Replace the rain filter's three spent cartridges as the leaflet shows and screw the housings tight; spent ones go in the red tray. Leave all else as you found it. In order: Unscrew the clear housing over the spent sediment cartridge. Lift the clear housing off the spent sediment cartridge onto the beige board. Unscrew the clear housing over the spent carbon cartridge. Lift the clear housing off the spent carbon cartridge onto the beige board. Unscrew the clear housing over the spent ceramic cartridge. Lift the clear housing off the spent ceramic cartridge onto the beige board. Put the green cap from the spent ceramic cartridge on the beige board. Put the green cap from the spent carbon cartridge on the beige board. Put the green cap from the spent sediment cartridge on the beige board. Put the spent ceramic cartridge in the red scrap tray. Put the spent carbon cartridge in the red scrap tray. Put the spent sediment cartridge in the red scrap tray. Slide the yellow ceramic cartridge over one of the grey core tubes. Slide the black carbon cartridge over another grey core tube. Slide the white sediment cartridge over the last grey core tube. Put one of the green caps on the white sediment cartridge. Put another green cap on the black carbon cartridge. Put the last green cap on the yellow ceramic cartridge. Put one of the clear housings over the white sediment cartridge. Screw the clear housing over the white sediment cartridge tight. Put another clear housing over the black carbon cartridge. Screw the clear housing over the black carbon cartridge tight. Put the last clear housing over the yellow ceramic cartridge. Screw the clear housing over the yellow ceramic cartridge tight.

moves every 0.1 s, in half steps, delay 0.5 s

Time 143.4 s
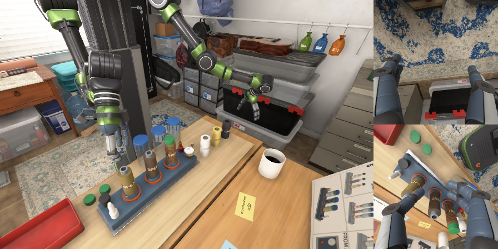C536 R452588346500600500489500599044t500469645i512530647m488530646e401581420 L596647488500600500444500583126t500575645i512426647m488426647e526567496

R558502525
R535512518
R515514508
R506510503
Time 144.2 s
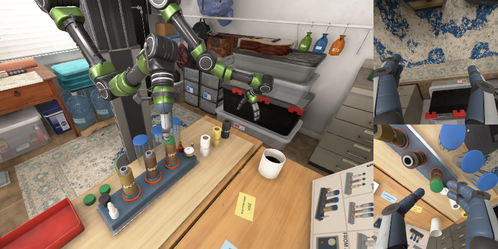C536 R484583360500600500489500599044t500469645i512530647m488530646e421572420 L596647488500600500444500583126t500575645i512426647m488426647e526568496

hold
hold
hold
hold
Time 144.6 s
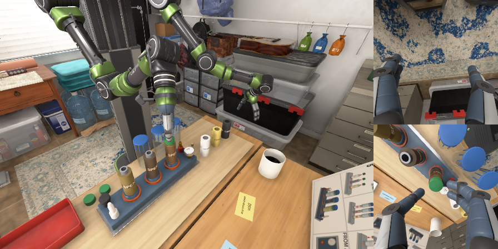C536 R485584360500600500489500599044t500469645i512530647m488530646e421572420 L596647488500600500444500583126t500575645i512426647m488426647e526567496

R496502499
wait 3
R496512501
R496524501
R496530501
R498530500500498500500t500504500i500496500m500496500
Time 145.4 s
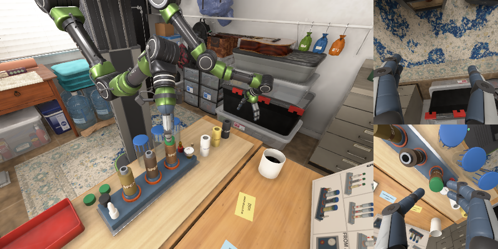C536 R485584359500600500489500599044t500469645i512530647m488530646e421572420 L596647488500600500444500583126t500575645i512426647m488426647e526567496

R498524500t500505500i500495500
R498518500t500505500i500495500m500496500
Rt500505500i500495500m500496500
Rt500505500i500495500m500496500
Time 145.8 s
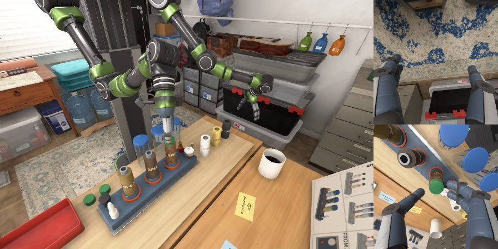C536 R485587359500600500489500599044t500469645i512530647m488530646e419573420 L596647488500600500444500583126t500575645i512426647m488426647e526567496

Rt500505500i500495500m500496500
Rt500505500i500495500m500496500
Rt500501500i500499500m500499500
R496498501t500504498i500497499m500498499
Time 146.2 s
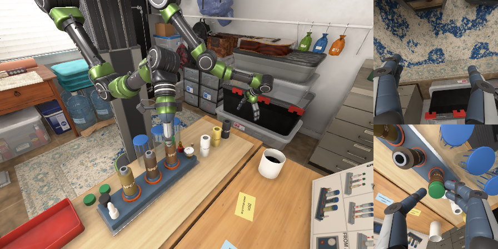C536 R485590359500600500488500599035t500474645i512525647m488526646e419574421 L596647488500600500444500583126t500575645i512426647m488426647e526567496

R496484501t500507497i500495498m500495498
R492468499t500509497i500493498m500494498
R473464493
R446472487m500494499
R412488477
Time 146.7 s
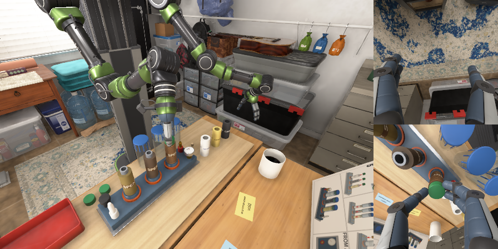C536 R485590359500600500488500599028t500478646i512521647m488523647e418574421 L596647488500600500444500583126t500575645i512426647m488426647e526567496

R389504470i500493498
R377516465
R375524466
R379530465
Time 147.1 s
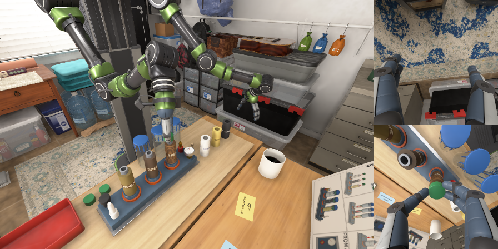C536 R483586359500600500489500599026t500479645i512521647m488523646e419573420 L596647488500600500444500583126t500575645i512426647m488426647e526567496

R383540467
R397562471
R416586476
R444608485
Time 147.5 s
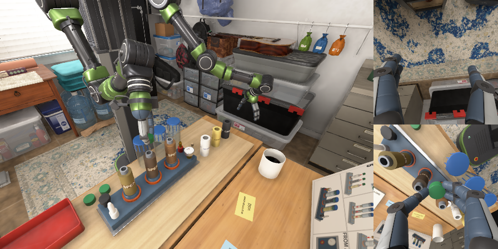C536 R466585354500600500488500599026t500479645i512521647m488523646e409578420 L596647488500600500444500583126t500575645i512426647m488426647e526567496

R467618492
R486610498
R494592501
R498568502
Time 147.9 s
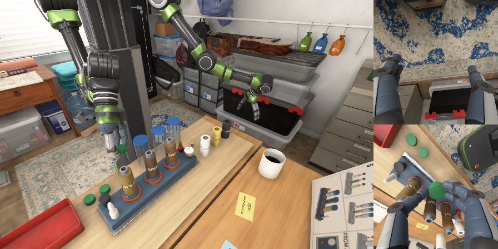C536 R445592348500600500488500599026t500479645i512521647m488523646e397583424 L596647488500600500444500583126t500575645i512426647m488426647e526567496

R498548502
R498530500
R498518500
hold
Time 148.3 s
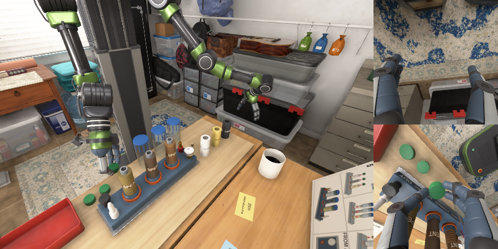C536 R437612346500600500488500599026t500479645i512521647m488523646e390586431 L596647488500600500444500583126t500575645i512426647m488426647e526567496

hold
hold
hold
hold
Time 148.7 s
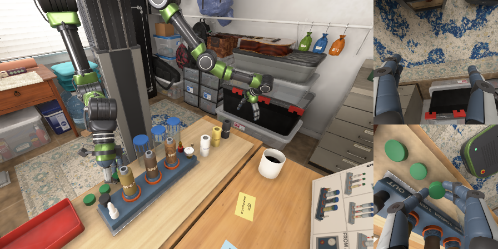C536 R437622346500600500488500599026t500479645i512521647m488523646e388587433 L596647488500600500444500583126t500575645i512426647m488426647e526567496

R496510501
R496518499500502500500t500507498m500493498
R496522499
R498518498t500505499i500495499m500495499
Rt500502500i500498500m500498500
R498506500t500499500i500501500m500501500
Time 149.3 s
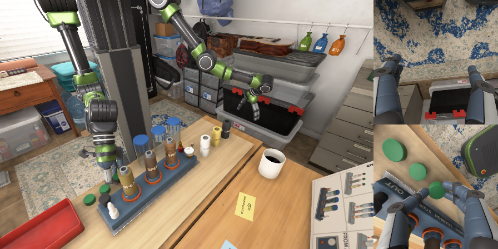C536 R437623346500600500488500599026t500479645i512521647m488523646e388587433 L596647488500600500444500583126t500575645i512426647m488426647e526567496

Rt500498500i500502500m500502500
Rt500497500i500504500m500504500
Rt500496500i500505500m500505500
Rt500493500i500507500m500506500
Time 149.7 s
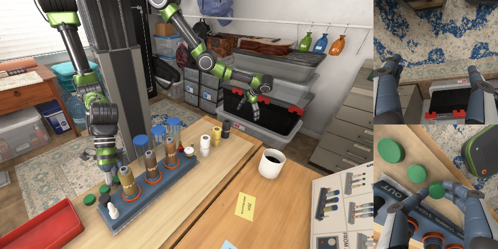C536 R437626345500600500489500599026t500479645i512521647m488523646e388587434 L596647488500600500444500583126t500575645i512426647m488426647e526567496

Rm500503500
hold
hold
Rt500499500
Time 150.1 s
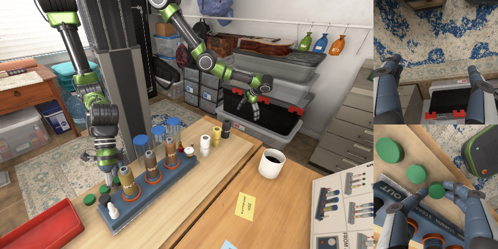C536 R437626345500600500489500599031t500476645i512523647m488525647e388587434 L596647488500600500444500583126t500575645i512426647m488426647e526567496

hold
hold
R498480500t500498500i500502500m500502500
R498456500
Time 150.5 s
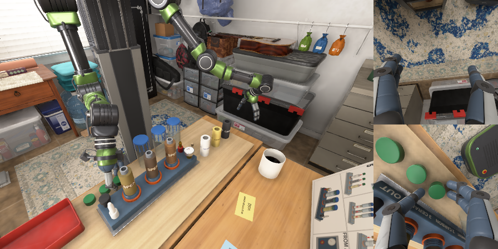C536 R437626345500600500489500599044t500469645i512530647m488530647e387587434 L596647488500600500444500583126t500575645i512426647m488426647e526567496

R498422500
R498400500
R501386496
R509382491
R523388477
R540396463
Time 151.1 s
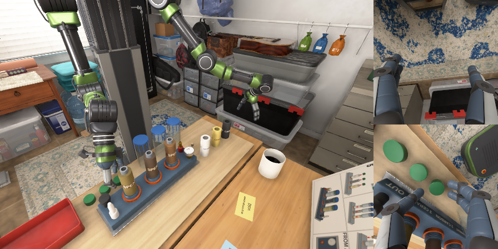C536 R437619345500600500489500599047t500468645i512532647m488531647e388586432 L596647488500600500444500583126t500575645i512426647m488426647e526567496

R556416446
R567436439
R563464441
R552488451
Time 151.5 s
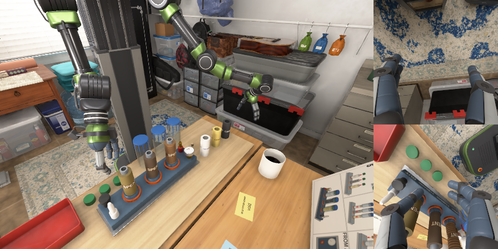C536 R439601344500600500489500599047t500467645i512532647m488531647e392585427 L596647488500600500444500583126t500575645i512426647m488426647e526567496

R532508468
R518518482
R507518491
R501512496
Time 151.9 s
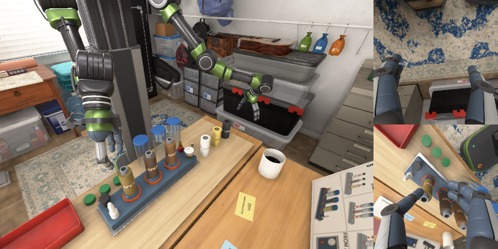C536 R449586335500600500489500599047t500467645i512532647m488531647e403578413 L596647488500600500444500583126t500575645i512426647m488426647e526567496

R498508500
hold
hold
hold
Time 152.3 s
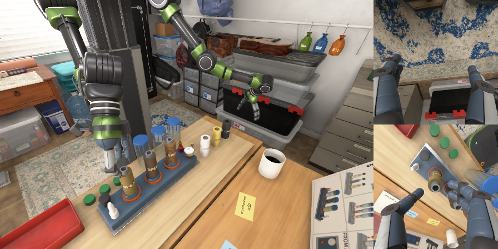C536 R456587329499600500489500599047t500467645i512532647m488531647e408573408 L596647488500600500444500583126t500575645i512426647m488426647e526567496

R498516500
R498532500
R496548502
R496552502500500498500t500504500i500495500m500496500
